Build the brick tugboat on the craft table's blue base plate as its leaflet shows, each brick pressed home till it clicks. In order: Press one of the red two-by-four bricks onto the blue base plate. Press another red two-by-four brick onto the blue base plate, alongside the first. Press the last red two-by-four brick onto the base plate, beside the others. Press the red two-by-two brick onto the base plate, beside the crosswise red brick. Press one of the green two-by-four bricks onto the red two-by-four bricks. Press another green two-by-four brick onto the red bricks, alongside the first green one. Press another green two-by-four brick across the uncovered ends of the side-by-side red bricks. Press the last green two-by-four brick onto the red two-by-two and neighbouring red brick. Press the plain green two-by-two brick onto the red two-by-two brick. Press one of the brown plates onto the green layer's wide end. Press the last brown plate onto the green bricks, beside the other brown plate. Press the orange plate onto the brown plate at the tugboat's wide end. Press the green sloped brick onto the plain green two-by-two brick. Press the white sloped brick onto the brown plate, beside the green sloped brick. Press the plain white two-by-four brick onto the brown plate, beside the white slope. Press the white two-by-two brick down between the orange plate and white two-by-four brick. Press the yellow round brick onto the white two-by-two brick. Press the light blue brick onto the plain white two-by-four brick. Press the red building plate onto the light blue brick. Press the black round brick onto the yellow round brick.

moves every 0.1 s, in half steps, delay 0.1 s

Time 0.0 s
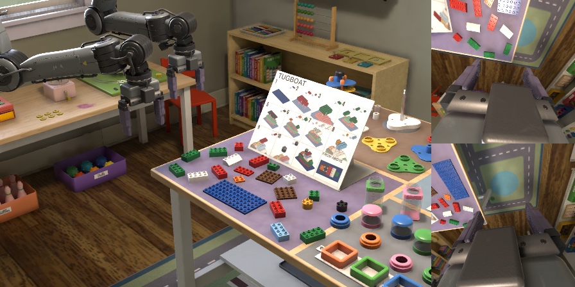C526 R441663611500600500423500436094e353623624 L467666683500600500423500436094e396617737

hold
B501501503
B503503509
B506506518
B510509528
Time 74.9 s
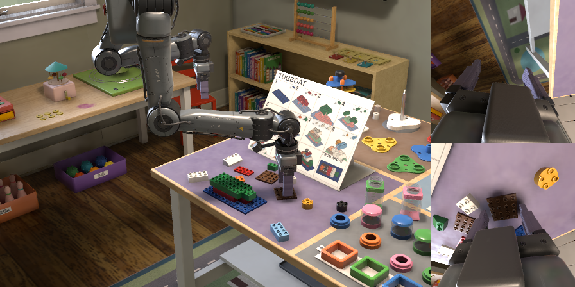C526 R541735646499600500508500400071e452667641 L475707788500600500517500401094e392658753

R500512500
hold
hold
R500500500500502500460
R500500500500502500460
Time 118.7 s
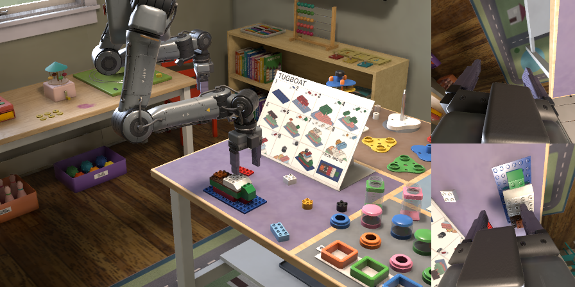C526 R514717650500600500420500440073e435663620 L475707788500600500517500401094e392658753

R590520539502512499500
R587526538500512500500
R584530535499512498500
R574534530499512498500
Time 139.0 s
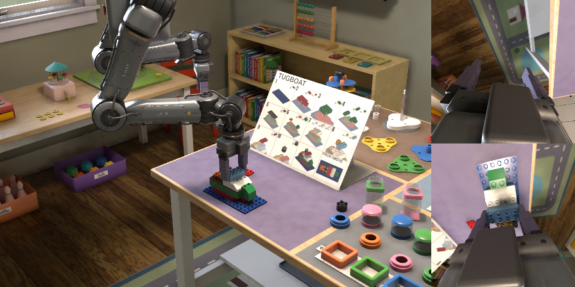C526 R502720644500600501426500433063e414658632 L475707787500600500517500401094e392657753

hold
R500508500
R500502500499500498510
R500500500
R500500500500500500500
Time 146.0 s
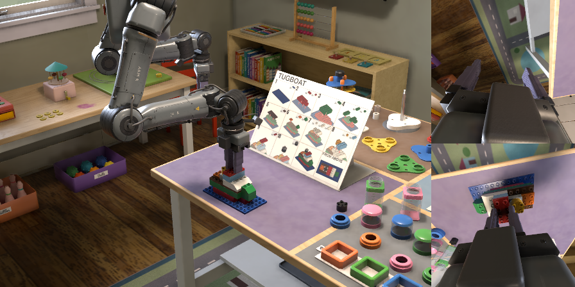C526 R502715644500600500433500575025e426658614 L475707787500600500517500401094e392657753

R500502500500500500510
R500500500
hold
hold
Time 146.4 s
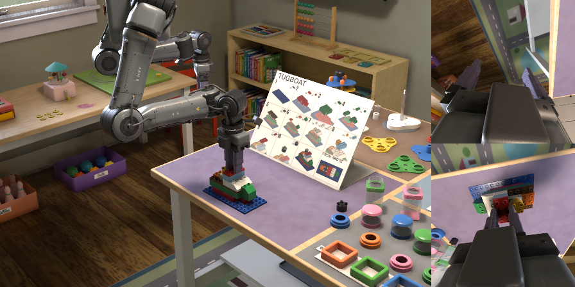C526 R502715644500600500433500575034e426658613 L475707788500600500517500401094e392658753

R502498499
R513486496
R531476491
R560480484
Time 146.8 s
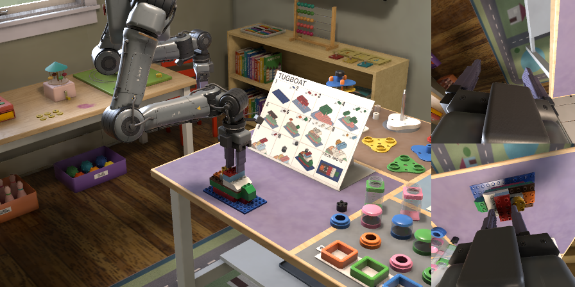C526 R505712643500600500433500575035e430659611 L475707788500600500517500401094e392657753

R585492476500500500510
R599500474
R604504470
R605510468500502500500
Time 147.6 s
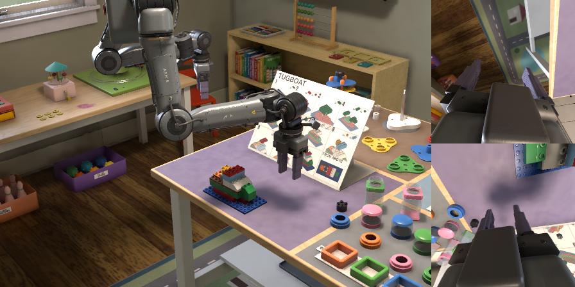C526 R549715630499600501434499575045e466665629 L475707788500600500517500401094e392657753

R603524468
R601528469
R597534470
R586540474
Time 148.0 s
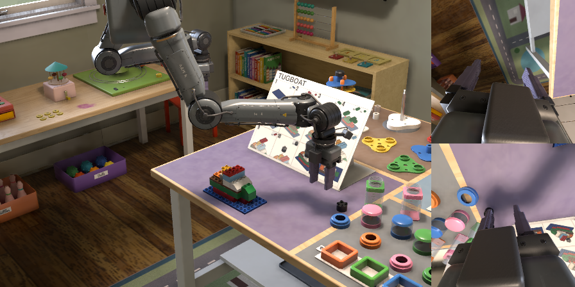C526 R571721624499600501434498575045e488659640 L475707788500600500517500401094e392657753

R569544479
R542542487
R521534494
R507520496498502499500
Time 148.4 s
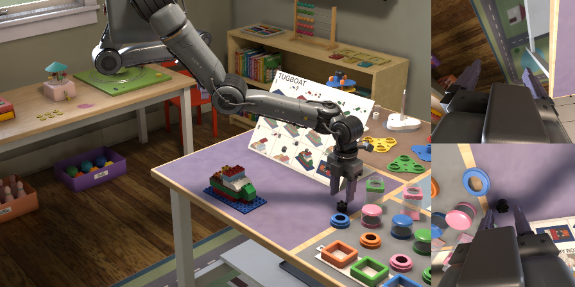C526 R581730621499600501434499575045e501651643 L475707788500600500517500401094e392657753

hold
R501502498
R499502498
R498504499
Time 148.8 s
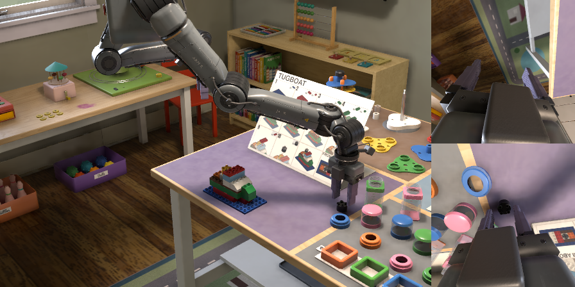C526 R582731621500600500434500575045e502651643 L475707788500600500517500401094e392657753

R498514501
R497528503
R499528502
R500520500500500500460
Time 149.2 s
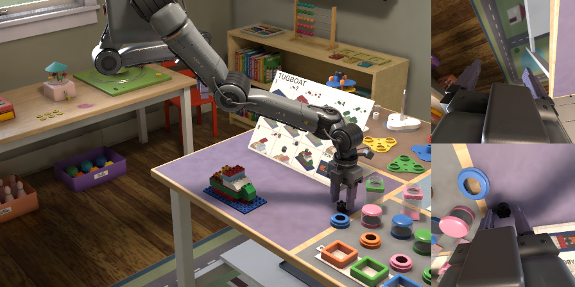C526 R581736621499600500435500576045e502650644 L475707788500600500517500401094e392657753

R502510499499500498460
R502504499499500498460
hold
R500500500500500500466
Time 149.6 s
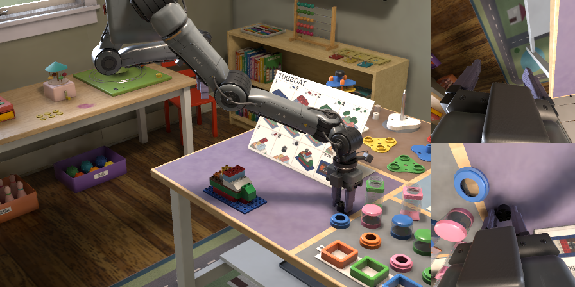C526 R581737621500600500434500576031e503650644 L475707788500600500517500401094e392657753

hold
R498496501
R494482502500496500500
R490468503501490502500
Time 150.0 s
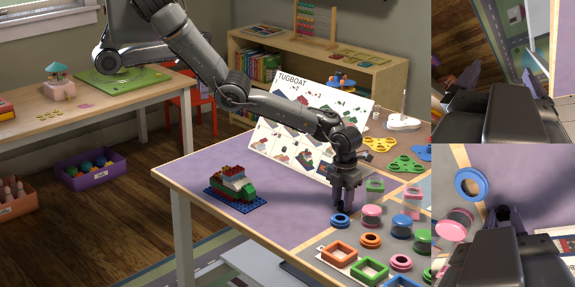C526 R581736621500600500434500575030e502650644 L475707788500600500517500401094e392657753

R475454508501478502500
R456446514500466500500
R434448522500456500500
R418450527501452502500
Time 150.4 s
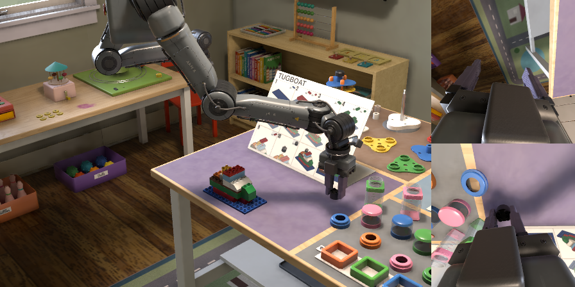C526 R572724624501600500418501557030e487659641 L475707788500600500517500401094e392657753

R411456530501452502500
R409464532501454502500
R408470533501454502500
R407474531501458502500e403514476
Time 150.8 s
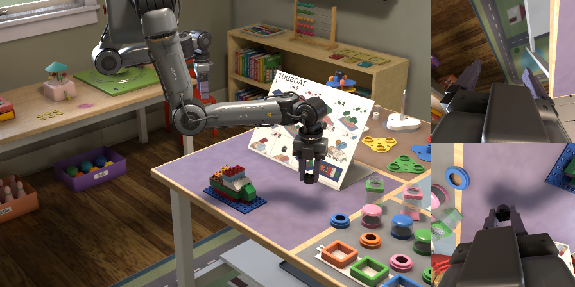C526 R552715631500600500403500525030e466665633 L475707788500600500517500401094e392657753

R405476531501458502500e402508480
R403480532500458500500e406500479
R405482531500460500500e410494480
R405486531501460502500e412488479
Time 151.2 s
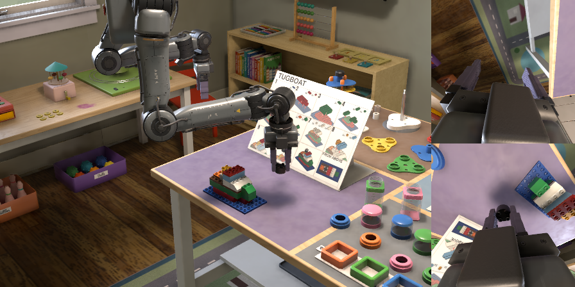C526 R531710638500600500400500494030e444666628 L475707788500600500517500401094e392657753

R405490531501456502500e412484479
R405492531500454500500e413478481
R406496533500450500500e414472480
R409500532501448502500e421468480
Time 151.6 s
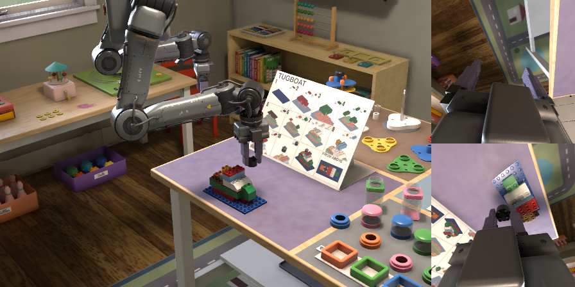C526 R510709646500600500409500459030e425661623 L475707788500600500517500401094e392658753

R426506525501454502500e435470485
R443512520502462499500e448474489
R462516514502476499500e465482496
R480516508500488500500e480490502
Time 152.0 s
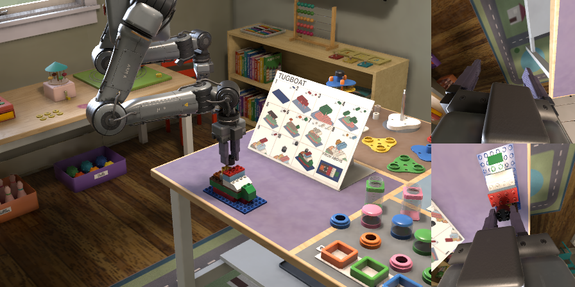C526 R498710650500600500423500436030e415656620 L475707788500600500517500401094e392657753

R492510502e493496504
R498504501
hold
hold
R501502498
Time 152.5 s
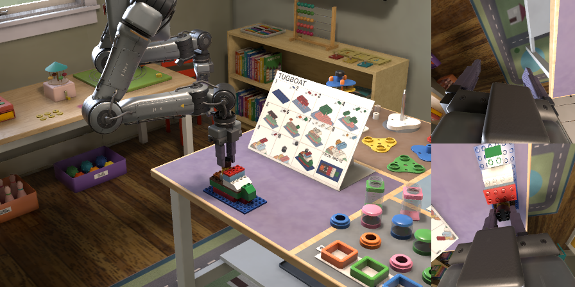C526 R496712651500600500425500434030e412654620 L475707788500600500517500401094e392657753

R503506495
R503506495
R499506498
R500508500
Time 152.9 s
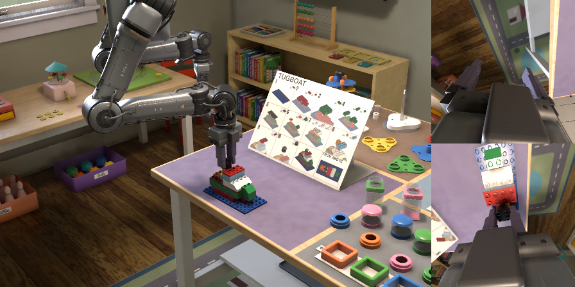C526 R496713650500600500425500434030e412655622 L475707788500600500517500401094e392657753

R500510500
R500514500
R500518500
R500514500
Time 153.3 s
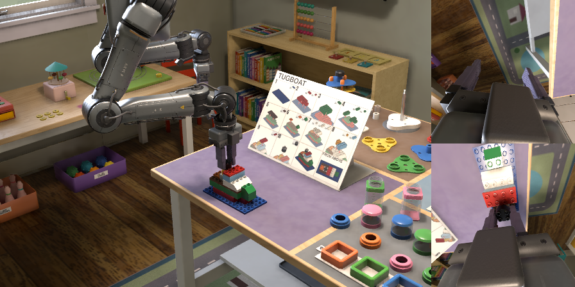C526 R496715650500600500425500434031e412655623 L475707787500600500517500401094e392657753

hold
hold
R500506500
R500502500500500500510
R500500500
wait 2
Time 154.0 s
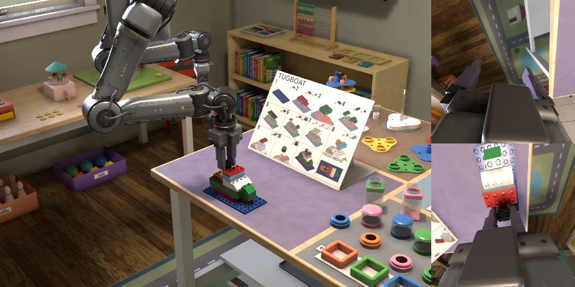C526 R496715650500600500425500434031e412655623 L475707788500600500517500401094e392657753

hold
hold
R502496499
R503480497
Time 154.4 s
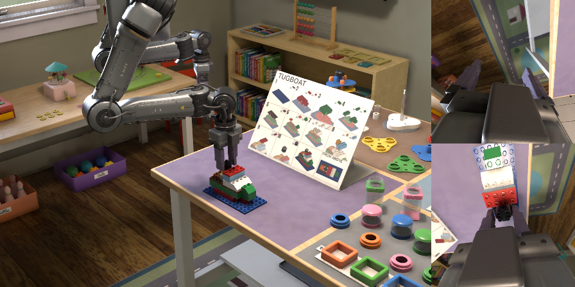C526 R496714650500600500425500434040e412655623 L475707788500600500517500401094e392657753

R512464490
R531460472
R553464454500500500540
R566476444500500500540
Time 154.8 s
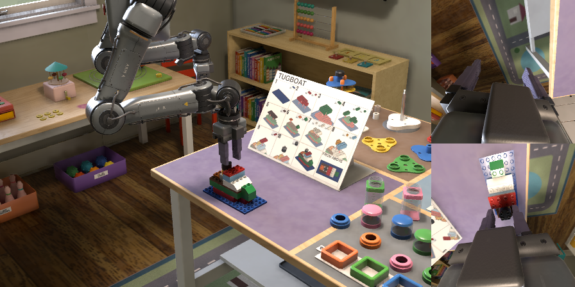C526 R503706644500600500425500434040e416657624 L475707788500600500517500401094e392657753

R572488436500500500540
R574496433500500500540
R572500436498500501540
R566504442498500501531
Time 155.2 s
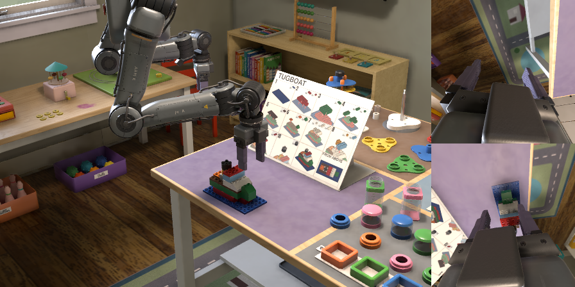C526 R519705630500600501425500434077e431664630 L475707788500600500517500401094e392657753

R557504449
R543504462
R529504472
R512502486
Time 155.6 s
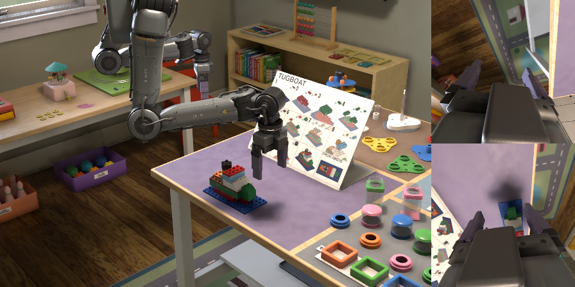C526 R529706621500600500425500434093e442666631 L475707788500600500517500401094e392657753

R503500497
R500500500
hold
hold
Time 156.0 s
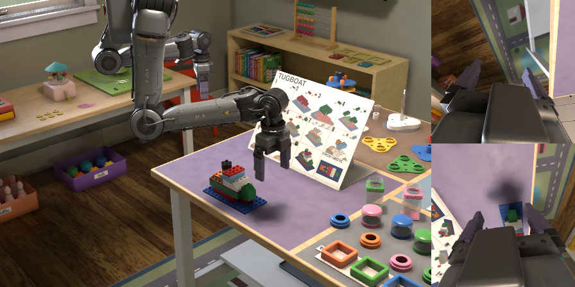C526 R529706620500600500425500434093e442666631 L475707788500600500517500401094e392657753

hold
hold
hold
hold
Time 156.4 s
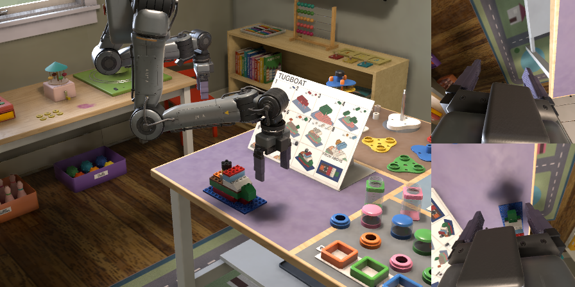C526 R529706620500600500425500434093e442666631 L475707788500600500517500401094e392657753

hold
hold
hold
hold
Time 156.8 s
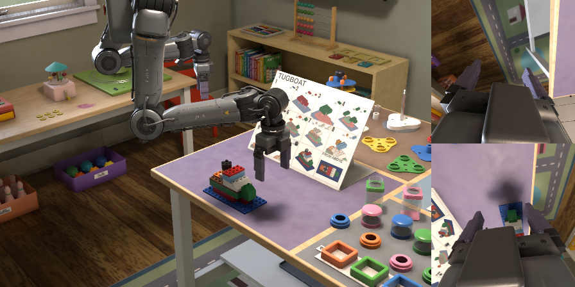C526 R529706620500600500425500434093e442666631 L475707788500600500517500401094e392657753

done
